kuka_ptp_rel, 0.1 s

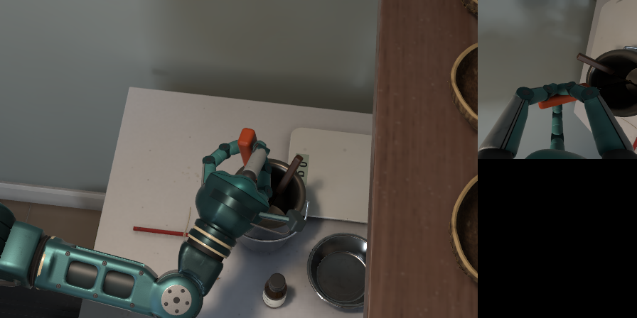R joints 96 18 64 111 -74 93, 269 -467 241, 91 -22 -35, -25 38 -89, 10, tips 0 -6 151, 6 3 149, -24 14 152. Torso joints 761. Camera -213 -483 1183, 44 4 -90, 12 -99 2

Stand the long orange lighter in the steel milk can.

PTP_REL {A1 0.05, A2 1.44, A3 -4.37, A4 0.62, A5 -1.20, A6 -2.77}
GRIP(14.3)
